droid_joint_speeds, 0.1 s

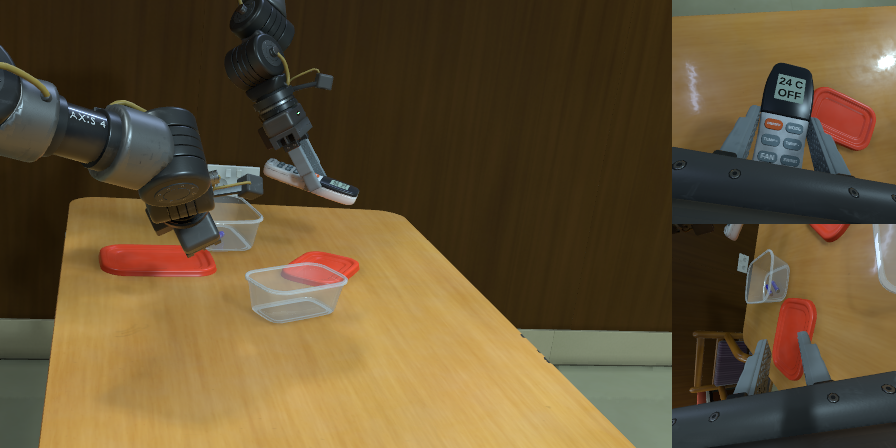R joints 36 19 -73 81 -47 9 -102, 361 63 101, -26 85 -47, 62 -23 -75, 31. L joints 56 62 -109 116 -9 -55 -68, 444 372 112, 56 6 -83, 12 -99 1, 52. Torso joints 837. Camera 825 -1073 474, -22 94 -28, 96 26 11

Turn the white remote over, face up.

[0.29, -0.35, -0.44, -0.33, 0.12, -0.01, -0.98, 0.72, -0.47, -0.24, -0.16, -0.70, 1.42, -0.23, -0.33, 0.62, 0.000]
